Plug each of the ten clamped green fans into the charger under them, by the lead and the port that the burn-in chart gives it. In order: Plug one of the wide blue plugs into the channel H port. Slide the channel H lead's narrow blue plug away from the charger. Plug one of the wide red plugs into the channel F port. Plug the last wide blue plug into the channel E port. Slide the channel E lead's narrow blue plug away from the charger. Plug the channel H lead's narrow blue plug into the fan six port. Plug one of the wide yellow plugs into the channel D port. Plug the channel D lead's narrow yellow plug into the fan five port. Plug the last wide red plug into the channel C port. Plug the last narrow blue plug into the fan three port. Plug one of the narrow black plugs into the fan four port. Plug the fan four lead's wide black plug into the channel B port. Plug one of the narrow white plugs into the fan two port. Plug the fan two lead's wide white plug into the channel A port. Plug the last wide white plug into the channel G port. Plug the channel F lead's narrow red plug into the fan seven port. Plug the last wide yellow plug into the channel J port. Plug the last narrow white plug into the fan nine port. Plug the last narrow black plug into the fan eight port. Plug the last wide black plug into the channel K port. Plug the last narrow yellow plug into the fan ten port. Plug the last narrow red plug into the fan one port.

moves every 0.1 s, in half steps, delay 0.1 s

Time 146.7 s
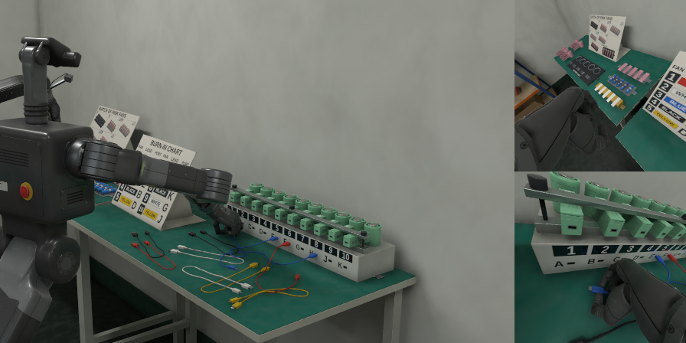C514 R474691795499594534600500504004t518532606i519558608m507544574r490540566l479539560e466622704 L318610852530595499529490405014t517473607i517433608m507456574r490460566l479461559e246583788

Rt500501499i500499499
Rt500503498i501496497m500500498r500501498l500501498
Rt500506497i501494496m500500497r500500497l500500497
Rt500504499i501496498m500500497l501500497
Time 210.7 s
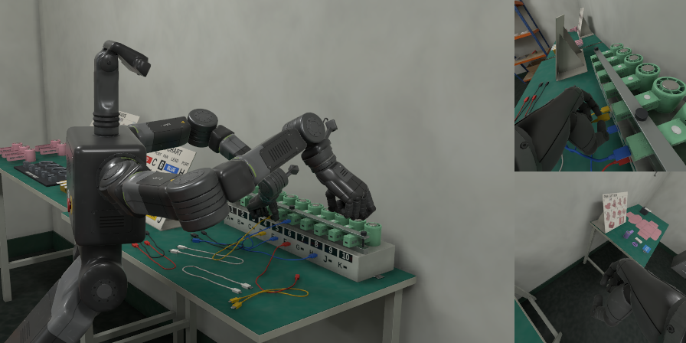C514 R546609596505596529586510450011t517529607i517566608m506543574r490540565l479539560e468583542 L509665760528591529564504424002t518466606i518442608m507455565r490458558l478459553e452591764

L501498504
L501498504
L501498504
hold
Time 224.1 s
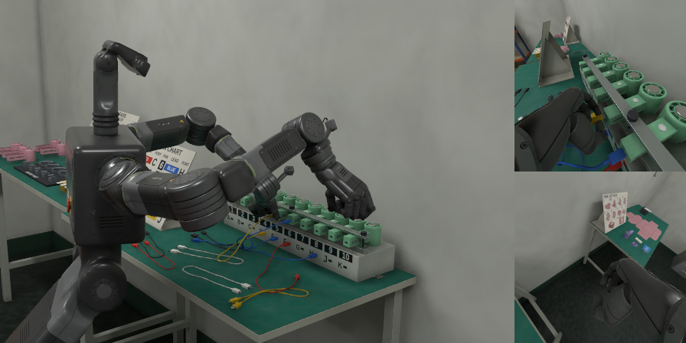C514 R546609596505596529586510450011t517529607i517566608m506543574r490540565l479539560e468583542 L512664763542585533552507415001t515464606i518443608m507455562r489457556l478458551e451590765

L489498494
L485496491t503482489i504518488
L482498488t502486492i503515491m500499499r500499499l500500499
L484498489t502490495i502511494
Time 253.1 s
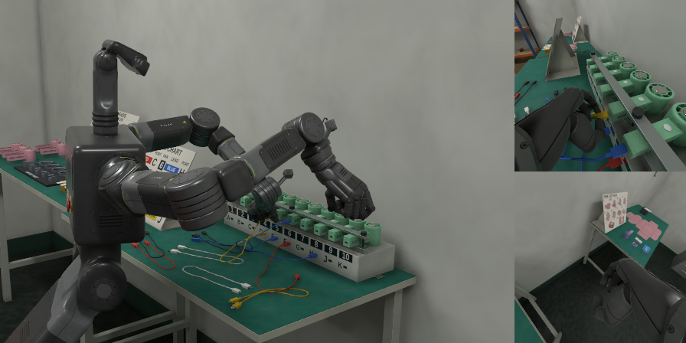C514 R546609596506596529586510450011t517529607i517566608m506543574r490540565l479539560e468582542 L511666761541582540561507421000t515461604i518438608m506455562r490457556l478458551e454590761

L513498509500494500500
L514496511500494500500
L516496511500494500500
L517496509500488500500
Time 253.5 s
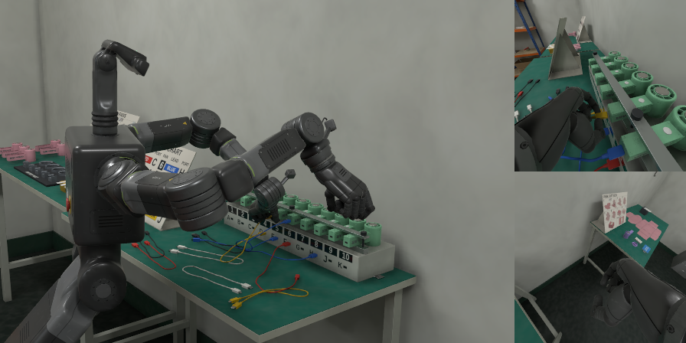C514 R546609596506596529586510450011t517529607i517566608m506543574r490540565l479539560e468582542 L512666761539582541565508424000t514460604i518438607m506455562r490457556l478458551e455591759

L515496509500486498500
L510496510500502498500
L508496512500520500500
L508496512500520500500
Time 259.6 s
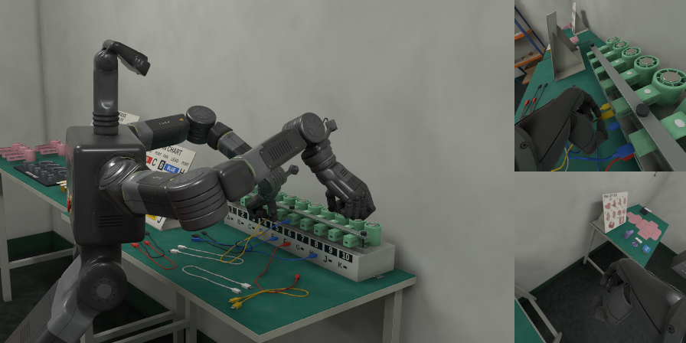C514 R546609596505596529586510450011t517529606i517566608m506543574r490540565l479539560e468582542 L508666759527594521560500420000t518465606i519446607m507456571r490460563l479461557e451589765

Lm500500497l501499498
Lt500492496i499508496m500500497r500500497l501499498
hold
L506496501t501486493i500513492m500500497r500499497l500500498
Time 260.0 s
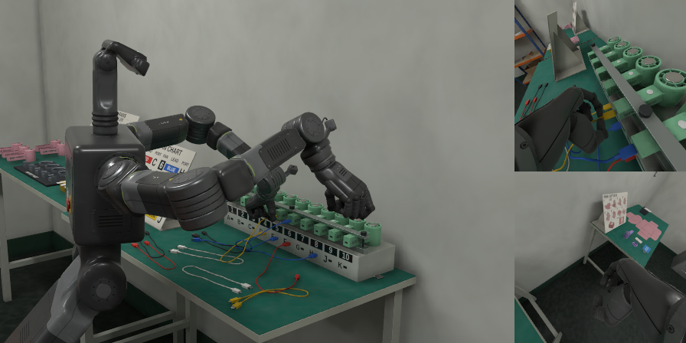C514 R546609596506596529586510450011t517529607i517566608m506543574r490540565l479539560e468582542 L507666759527594521561500421000t518463605i521448607m507456567r491460560l479460554e451589765

L508494502t503480487i503519486m500500497l499500498
Lt503479486i503520485r499499498
L506494503m500499498l500499498
L507496505500498498500r499499499
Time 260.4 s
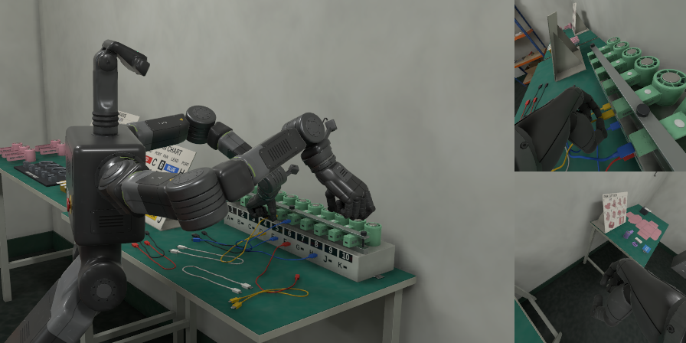C514 R546609596505596529586510450011t517529607i517566608m506543574r490540565l479539560e468582542 L508666759527594521561501420000t518461605i519448607m507456564r490459557l478460552e451589765

L511498506498496498500l500499499
L513498509498494498500r500499499
L515498509500494500500
L516498511500492500500
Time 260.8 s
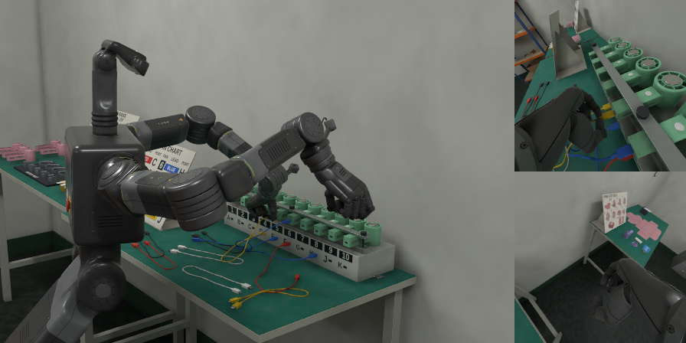C514 R546609596506596529586510450011t517529607i517566608m506543574r490540565l479539560e468582542 L508665759527594522563500422000t517461605i519448607m507455563r490458556l478458551e451589765

L518498512500492500500
L520498514500492498500
L518498512500494500500
L518496514500494498500
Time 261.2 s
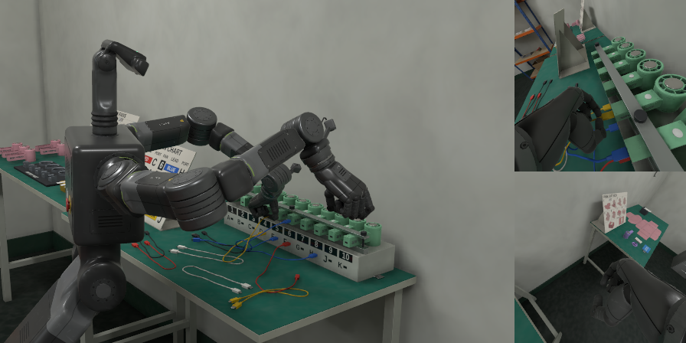C514 R546609596506596529586510450011t517529607i517566608m506543574r490540565l479539560e468582542 L509665760525594523567500426000t516460604i519447607m507455563r490458556l478458551e453590763

L518500514
hold
hold
hold
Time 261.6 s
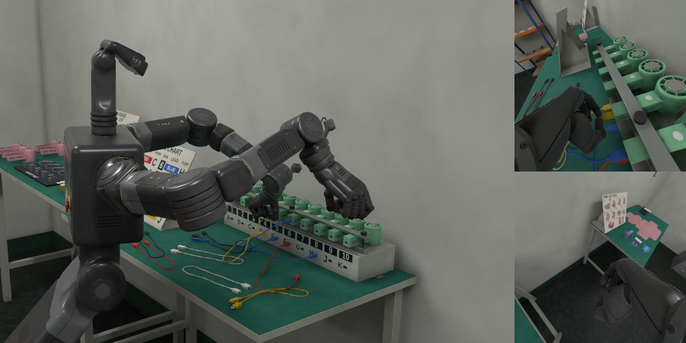C514 R545609596506596529586510450011t517529607i517566608m506543574r490540565l479539560e468582542 L509666760525594524569500428000t516460604i519447607m507455563r490458556l478458551e453590762

hold
L511498506t504483490i504518487r500499500
L504498501t503494498i501507495m500501505r500501502l501502502
L504498501500500500500t502506501i499493499r500501505l500501504
Lt501510502i498488500m500501509r500502509l500502505
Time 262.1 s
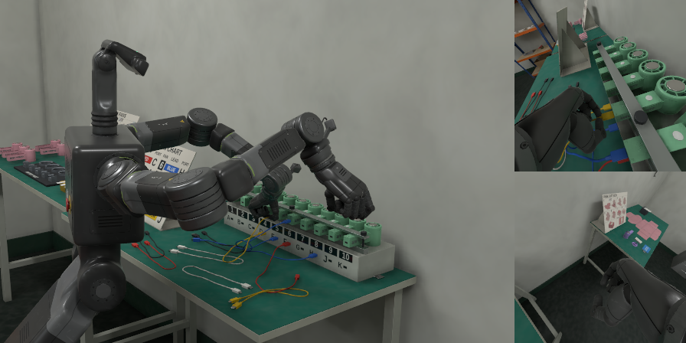C514 R546609596505596529586510450011t517529607i517566608m506543574r490540565l479539560e468582542 L509666760526594524569500427000t516461605i519447607m507456565r490458557l478460552e453590763

L502496500500506500500t502512503i499487500l500501504
L498496500498512500500t503512504i499490501m499500505l501500502
L494498497498516502500t502506502i500497501m499500503r500500502l501500502
L494498497498516502500t500500499i500501501
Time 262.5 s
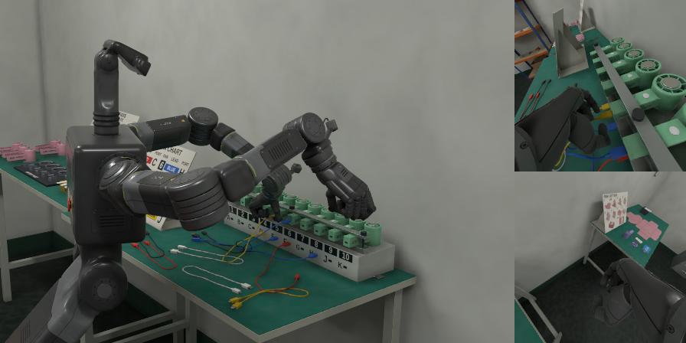C514 R547609596505596529586510450011t517529607i517566608m506543574r490540565l479539560e468582542 L510666759527594523565500424014t518473607i518433607m506457573r490460565l478461557e453590763

Lm500500501l500500502
L496498499t499498499l500500502
hold
hold
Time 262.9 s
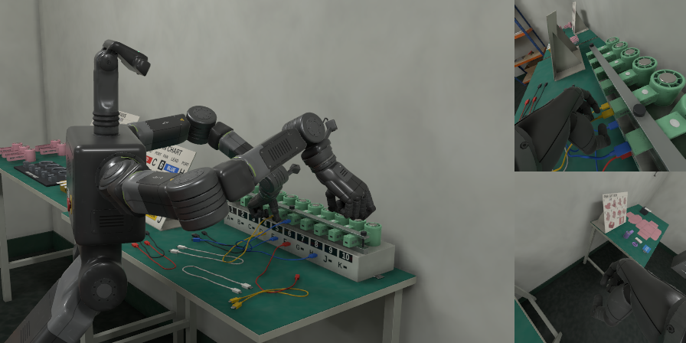C514 R546609596505596529586510450011t517529607i517566608m506543574r490540565l479539560e468582542 L509666759527594521561500421012t517472606i518434608m506457574r490460566l478461559e452589764

hold
L492486498t500501500i499499499
L483472491
L468460477i500499500
L454462466t500501500
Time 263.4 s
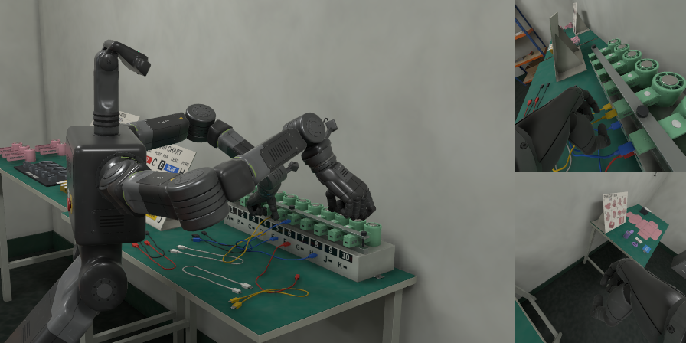C514 R546609596505596529586510450011t517529607i517566608m506543574r490540565l479539560e468582542 L507662758527594521561500421013t517473606i517434607m506457574r490460566l479461560e451587765

L450474466
L460488474
L476498485500500500500
hold
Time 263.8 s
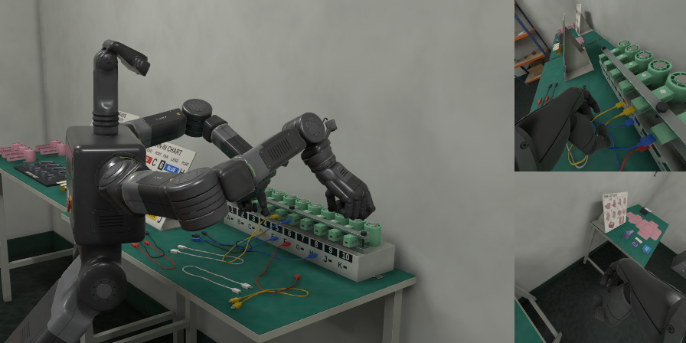C514 R546609596505596529586510450011t517529607i517566608m506543574r490540565l479539560e468582542 L499658751528594521561500421013t517473606i518433608m506457574r490460566l479461560e449584767

hold
L498498502
hold
B501502504
B504508517
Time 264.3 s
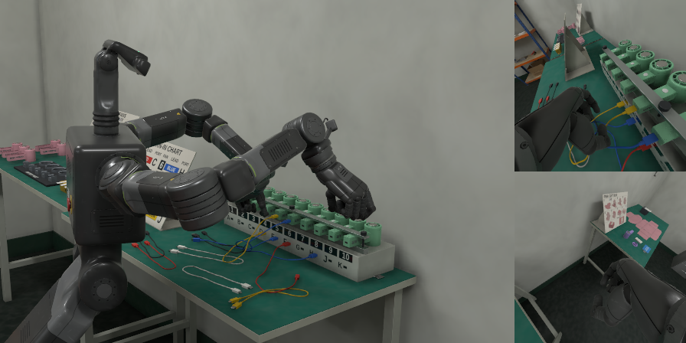C514 R546609596505596529586510450011t517529606i517566608m506543574r490540565l479539560e468582542 L499658751527594521561500421013t517473606i518433608m506457574r490460566l479461560e448584767

B509516534
B513524550
B515530563
B516532568
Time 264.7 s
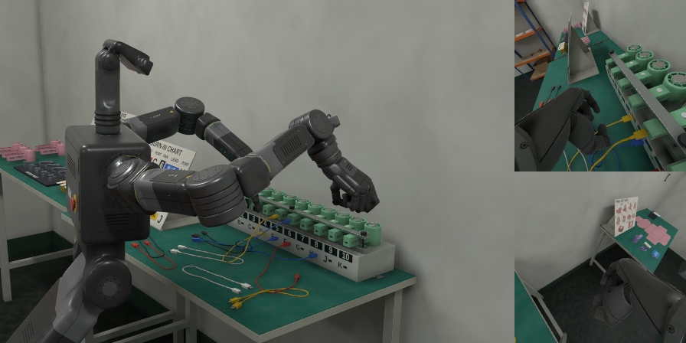C514 R553609620502596529591510459011t517529607i517566608m506543574r490540565l479539560e484582562 L489658769525594524569500428013t517473606i518433608m506457574r490460566l479461560e435584783

B516532567
B515529561
B511523548
B507515532
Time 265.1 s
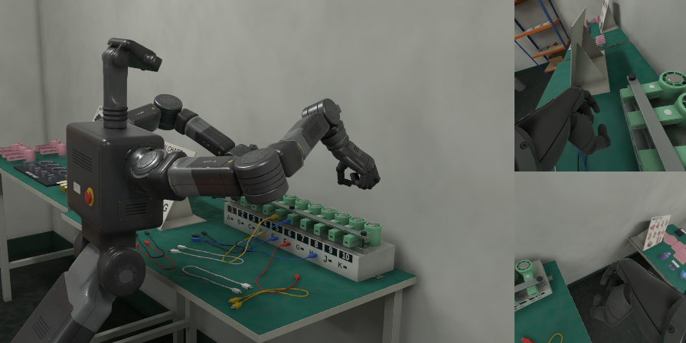C514 R560609665497596528597510477011t517529607i517566608m506543574r490540565l479539560e501583591 L469659799520594527581500442013t517473606i518433608m506457574r490460566l479461560e415584800

B503507515
hold
hold
hold
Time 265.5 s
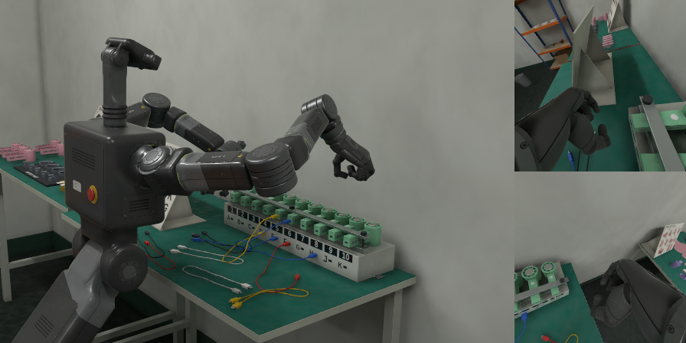C514 R559609674496596528598510481011t517529607i517566608m506543574r490540565l479539560e503583595 L464658804519594528583499445013t517473606i518433608m506457574r490460566l479461560e411583803

hold
hold
hold
L496498499
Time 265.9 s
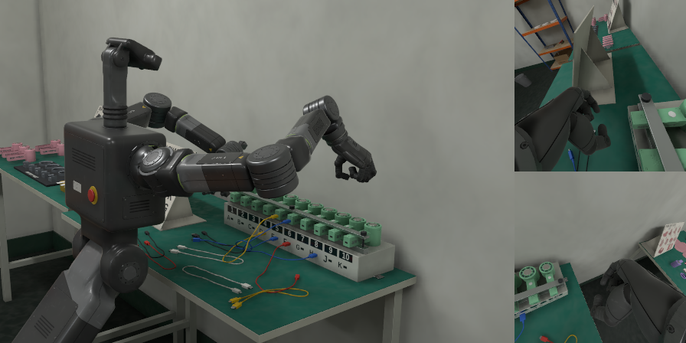C514 R560609673496596529598510481011t517529607i517566608m506543574r490540565l479539560e503582596 L464658804519594529583500445013t517473606i518433608m506457574r490460566l479461560e411584802

hold
hold
hold
L480502488500490500500
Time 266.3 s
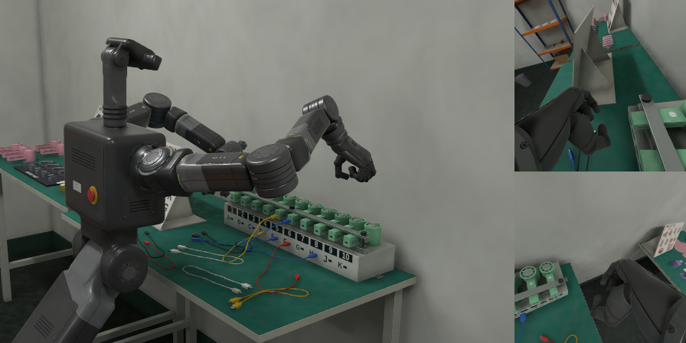C514 R560609673496596529598510481011t517529607i517566608m506543574r490540565l479539560e503582595 L464658804519594529583500445013t517473606i518433608m506457574r490460566l479461560e411584802

L460508474500480498500e502496498
L436516455502468498500e503488496
L419518443502458498500
L411520436502452500500
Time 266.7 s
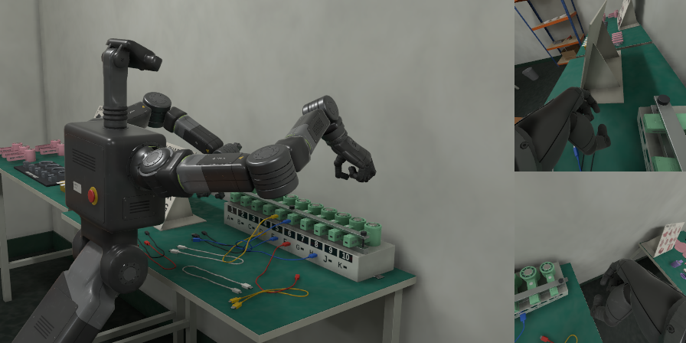C514 R560609673496596529598510481011t517529607i517566608m506543574r490540565l479539560e503583596 L458660799516594531589500455013t517473606i518433608m506457574r490460566l479461560e411583802

L407524433502450500500
L409524435502450500500
L409522433502450500500
L409524433502450500500
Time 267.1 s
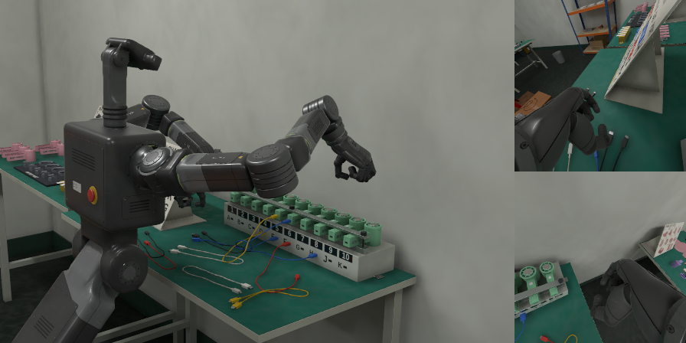C514 R560609673496596529598510481011t517529607i517566608m506543574r490540565l479539560e503582596 L441664787506593537599499485013t517473606i518433608m506457574r490460566l479461560e409586804

L409522433502450500500e484524509
L407524435502450500500
L408522437502450502500
L412526438500452502500
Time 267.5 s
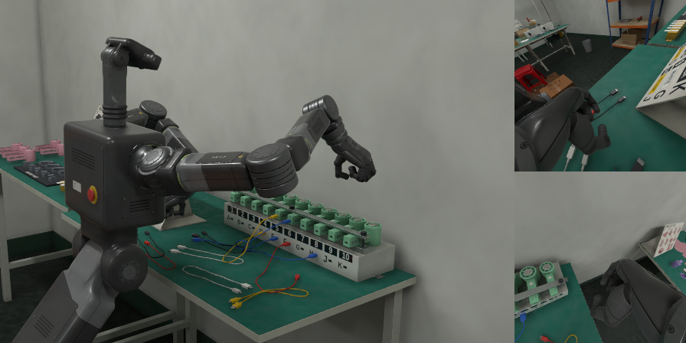C514 R560609673496596529598510481011t517529607i517566608m506543574r490540565l479539560e503582595 L423669774494592539598499518013t517473606i518433608m506457574r490460566l479461560e406591806

L420526441500456502500e464540517
L428532449500462500500e465546513
L439536457502468502500e471540513
L462536474500478500500
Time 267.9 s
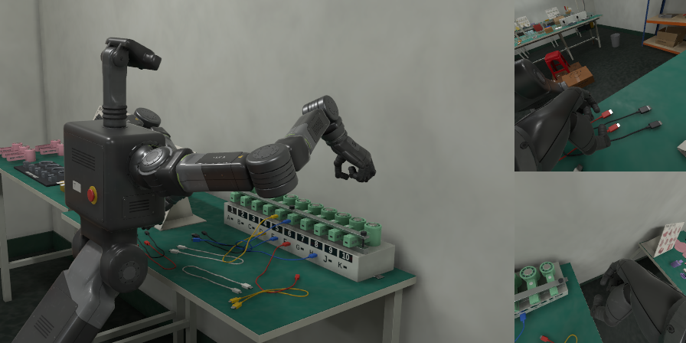C514 R560609673496596529598510481011t517529607i517566608m506543574r490540565l479539560e503582595 L407674762482591536589500546013t517473606i518433608m506457574r490460566l479461560e400599809

L482532488
L494520499
L498508502500500500500
hold
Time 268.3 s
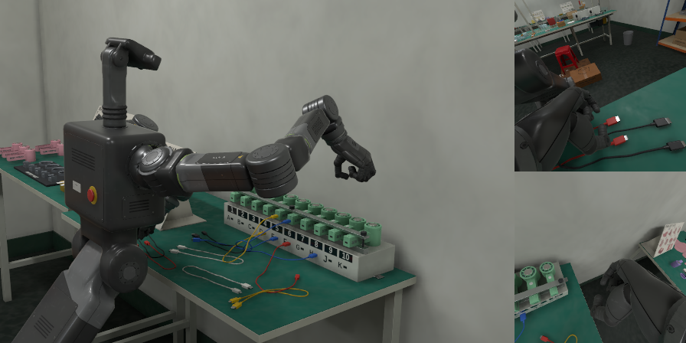C514 R560609673496596529598510481011t517529607i517566608m506543574r490540565l479539560e503582595 L402681759478591534584500554013t517473606i518433608m506457574r490460566l479461560e398604809

hold
hold
L497502504500512500500
L495508505500524500500
L491516506498540500500
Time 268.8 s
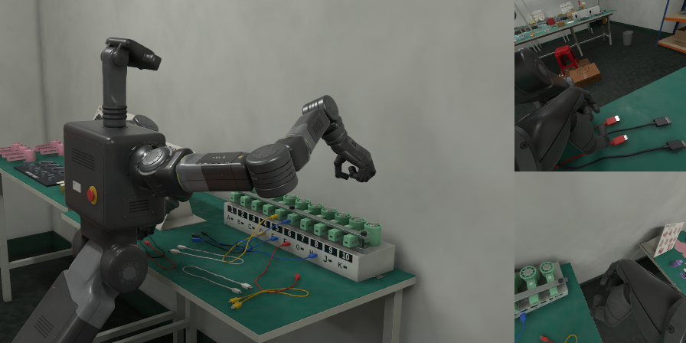C514 R560609673496596529598510481011t517529607i517566608m506543574r490540565l479539560e503582595 L402681759479591535585500553013t517473606i518433608m506457574r490460566l479461560e398604809

L488522508498552500500
L488524508500560500500
L488524508500558500500
L490526508500544500500
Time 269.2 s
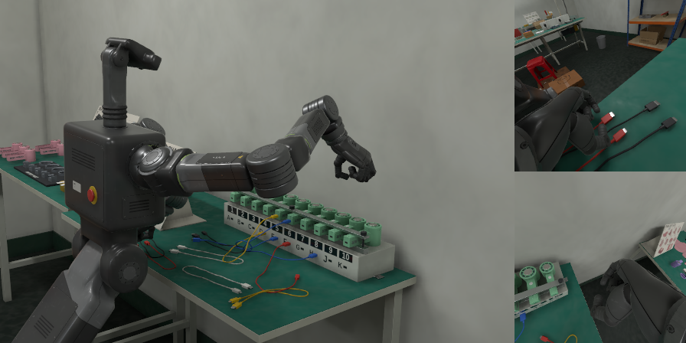C514 R560609673496596529598510481011t517529607i517566608m506543574r490540565l479539560e503582595 L401685760491591539597500523013t517473606i518433608m506457574r490460566l479461560e405607806

L493528507500528500500
L497524504500502500500
L500514502500478500500
L500506500500456500500
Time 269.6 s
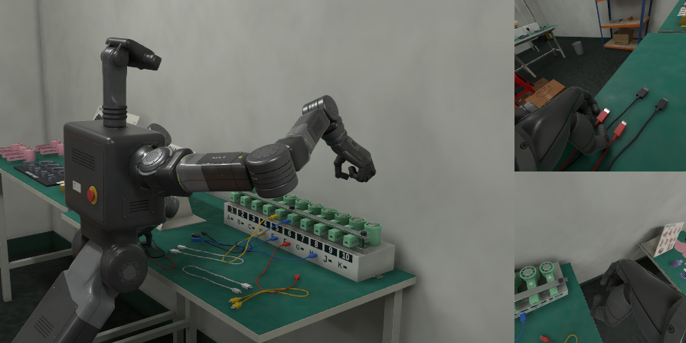C514 R560609673496596529598510481011t517529607i517566608m506543574r490540565l479539560e503582596 L400690761499591541600500503013t517473606i518433608m506457574r490460566l479461560e409611803

L500502502500446500500
L499502504500440500500e451492523
L499502504500442500500
L499504504500458500500
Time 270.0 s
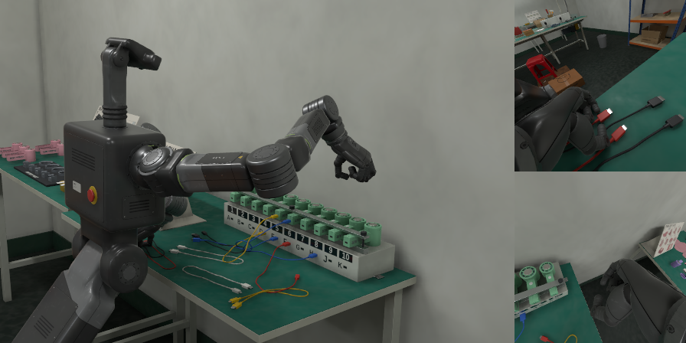C514 R560609673496596529598510481011t517529607i517566608m506543574r490540565l479539560e503582595 L400691761486591538594500535013t516473606i518433608m506457574r490460566l479461560e401610807

L499506504500474500500
Lt502501502
hold
hold
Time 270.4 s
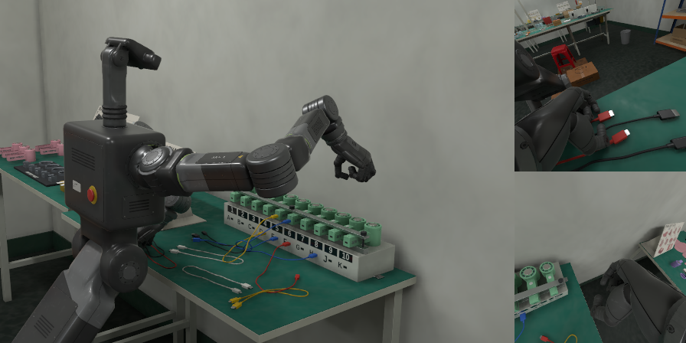C514 R560609673496596529598510481011t517529607i517566608m506543574r490540565l479539560e503582595 L400691761479591535585500553012t516472605i518433608m506457574r490460566l479461560e396610809

Lt503502503
hold
Lt501496501i500505500
hold
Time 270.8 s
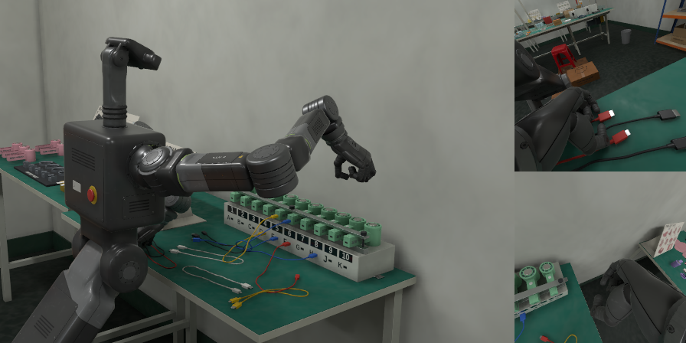C514 R560609673496596529598510481011t517529607i517566608m506543574r490540565l479539560e503582595 L400691761479591535585500553012t517472606i518433608m506457574r490460566l479461560e396610809

Li501505500
Lt501497500i501505500
Li501505500
Li500505500
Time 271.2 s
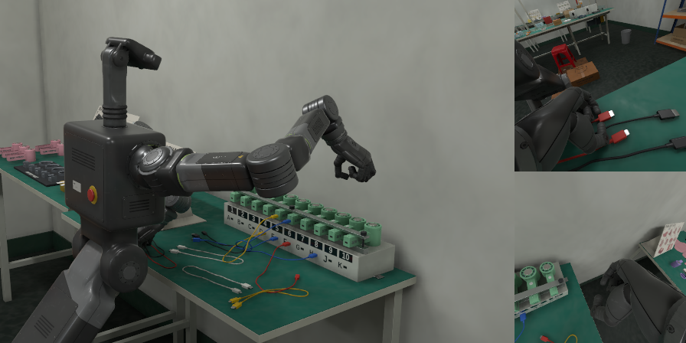C514 R560609673496596529598510481011t517529607i517566608m506543574r490540565l479539560e503582596 L400691761479591535585500553007t517469606i518439608m506457574r490460566l479461560e396610809

Lt501500500i500502499
Lt501496499i501505498m500500498r500500498l500500498
Lt501493497i501507496m500500497r500500497l501500497
Lm500500497
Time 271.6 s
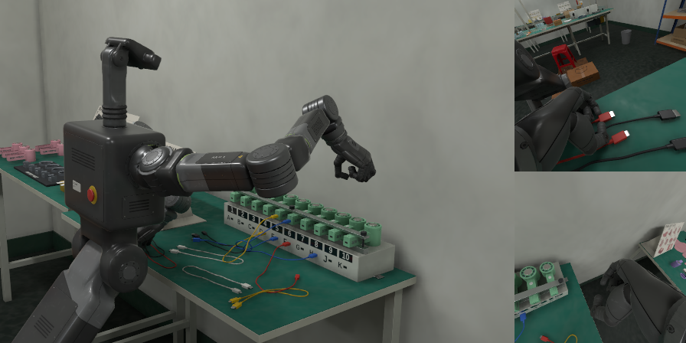C514 R560609673496596529598510481011t517529607i517566608m506543574r490540565l479539560e503582596 L400691761478591535585500553005t518469606i519441608m506457574r490460566l478461559e396610809

Li501508496m500500497r500500497l501499497
Lm500500497r500500497
Lt500493497m500500497l500500498
Lm500500497r500500497l500500498
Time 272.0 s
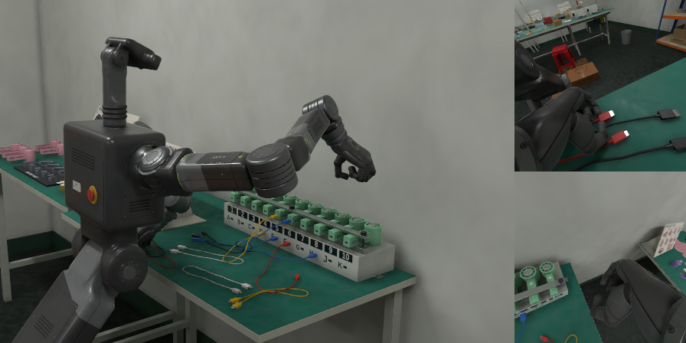C514 R560609673496596529598510481011t517529607i517566608m506543574r490540565l479539560e503582595 L400691761478591535585500553004t518468606i518441608m506457570r490460562l479460555e396610809

hold
Lm500500497r500499497l500499498
L498500502
L498494502m500500497r500499498l500499498
L498486502
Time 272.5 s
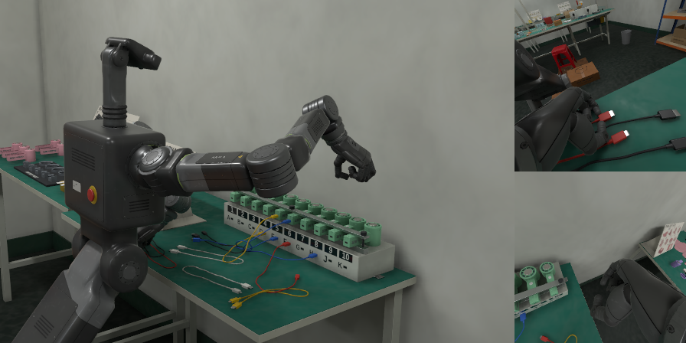C514 R560609673496596529598510481011t517529607i517566608m506543574r490540565l479539560e503582595 L400691761478591535585500553004t518467606i518441608m506457565r490459558l479459553e396610809

L498476500t500494498i501508497m500499498r500499498
L498464500t500497499i501506498
L498456500i501505498m500499500r499499500
L498458502m500500502r499499501l500500501
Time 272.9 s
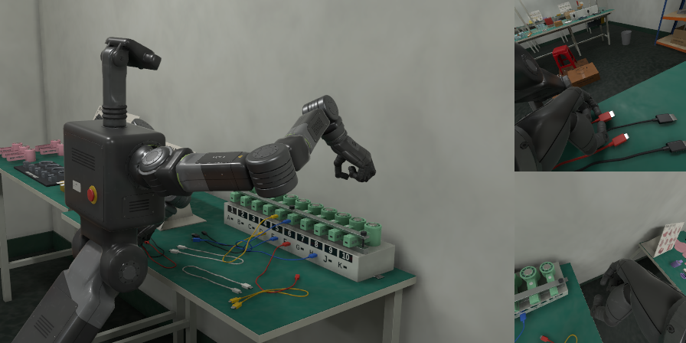C514 R560609673496596529598510481011t517529607i517566608m506543574r490540565l479539560e503582595 L400686761478591535585500553004t517468607i518441609m506456563r490458556l478459551e395607810

L498466502r500500502
L500480502l501501502
hold
hold
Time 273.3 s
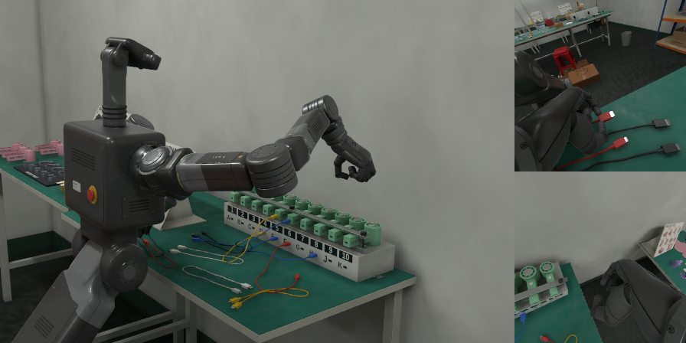C514 R560609673496596529598510481011t517529607i517566608m506543574r490540565l479539560e503582595 L400680761478591535585500553004t517467607i518441609m506456565r490458558l479459553e394604811

L498500502
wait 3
L500502500
hold
hold
L498498502
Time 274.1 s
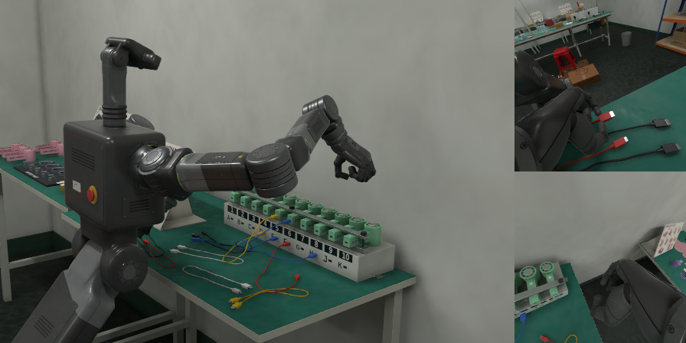C514 R560609673496596529598510481011t517529607i517566608m506543574r490540565l479539560e503582595 L400681761478591535585500553004t517467607i518441609m506456565r490458558l479460553e394604811

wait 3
L514492503
L532488504
L562492508500500502500
L584502510
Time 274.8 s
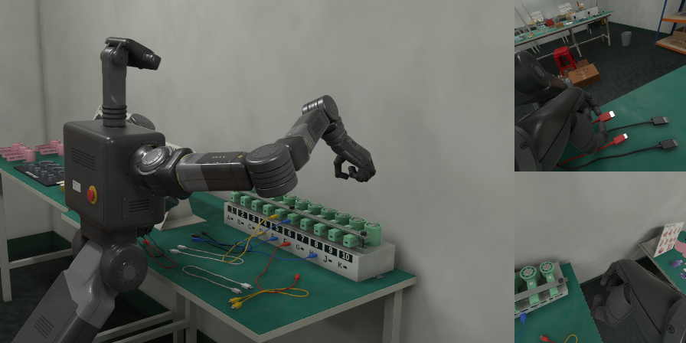C514 R559609673496596529598510481011t517529607i517566608m506543574r490540565l479539560e503582595 L402679762478591535585500553004t517467607i518441609m506456565r490458558l479460553e395603810

L595516513499500504500
L589524511e563512470
L562536508m500500501
L530542504
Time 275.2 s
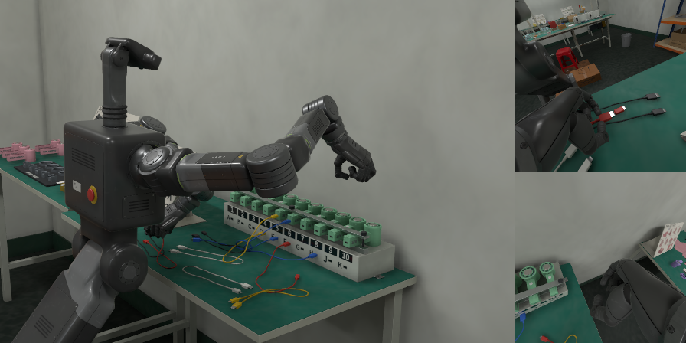C514 R560609673496596529598510481011t517529607i517566608m506543574r490540565l479539560e503582595 L419682764476591534585502553004t517467607i518441609m506456565r490458558l479460553e407605805

L506540503t501496498i501506497m501500500l500499499
L500528502t501497498i501505497
L498518502
L498512500l500500501
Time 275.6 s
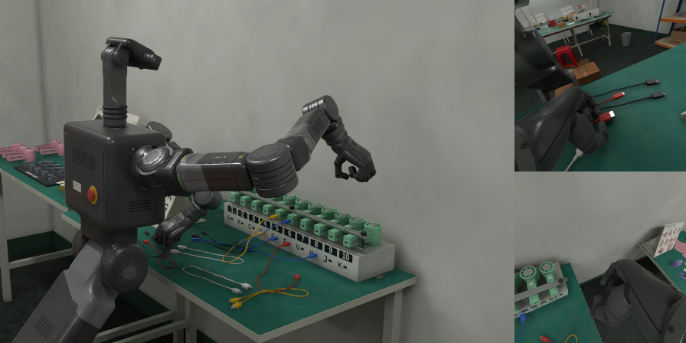C514 R560609673496596529598510481011t517529607i517566608m506543574r490540565l479539560e503582596 L423689764476591534585502553004t518468607i518441609m507456566r490458558l479459553e410609803

Lm499500500
hold
hold
Lt500497499i501505498m500500501
Lt499499499i500502498m500500503r500500502l501501501
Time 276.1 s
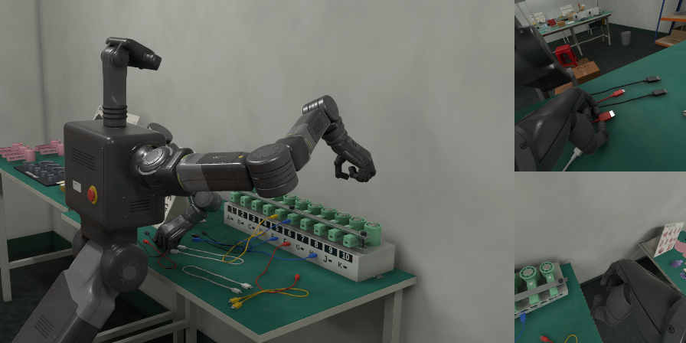C514 R560609673496596529598510481011t517529607i517566608m506543574r490540565l479539560e503582595 L423691764476591534585502553004t518467606i518441609m506456565r490458558l478459553e410610803

Lt499503500i499496499m500500506r500500504l500500502
Lt499505500i499493499m500501507r500501503l500502505
Lt499506501i499493500m500500506l500501504
Lt500504500m500500503r500500502l501501503
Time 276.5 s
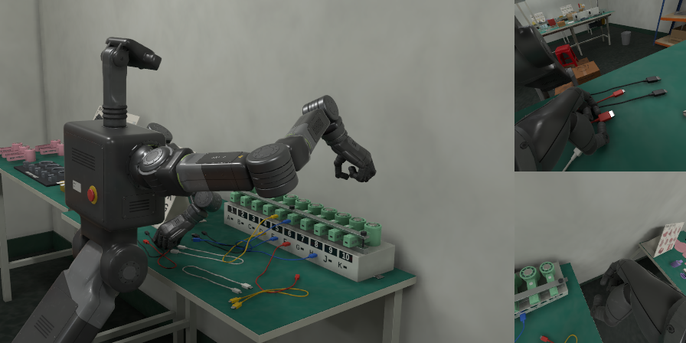C514 R560609673496596529598510481011t517529607i517566608m506543574r490540565l479539560e503582595 L423691764476591534585502553008t517470606i518437608m506456571r490459562l478460556e410610803

Lt500501500r500500502
Ll500500501
Lr500500502
hold
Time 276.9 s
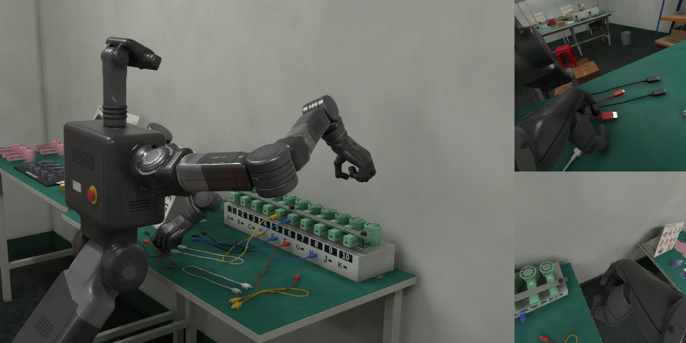C514 R560609673496596529598510481011t517529607i517566608m506543574r490540565l479539560e503582595 L423691764476591534585502553014t517473607i517433608m506456574r490459565l478461559e410610803

hold
L500492498r500501501
L501484496
L504468491496500497500
L507458487493500495500
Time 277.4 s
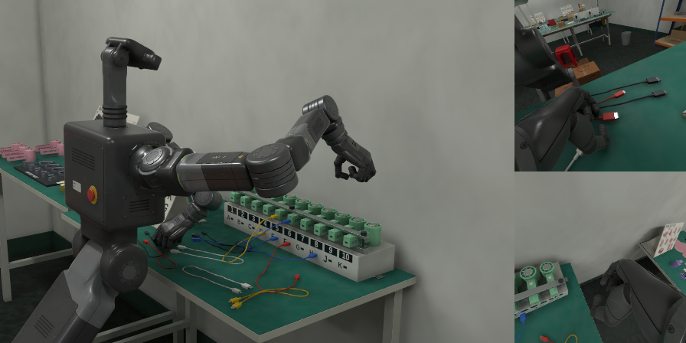C514 R560609673496596529598510481011t517529607i517566608m506543574r490540565l479539560e503582595 L424689764476591534585502553014t517473607i517433608m506456574r490460566l478461559e411609803

L509454483492500490500
L507462483492500490500
L504476491
hold
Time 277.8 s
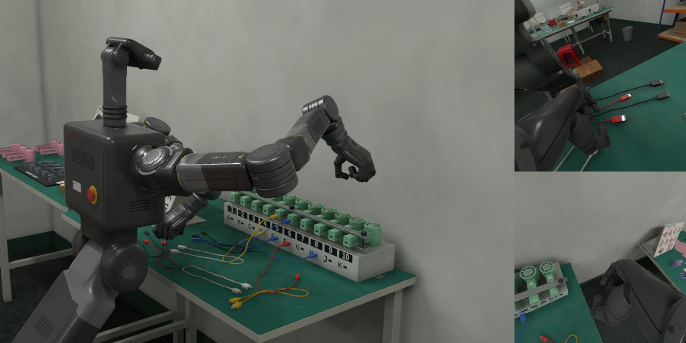C514 R560609673496596529598510481011t517529607i517566608m506543574r490540565l479539560e503582595 L426681760482594529585500553014t517473607i517433608m506456574r490460566l478461559e409605804

hold
hold
hold
L498482500500502500500
L496466501500506500500
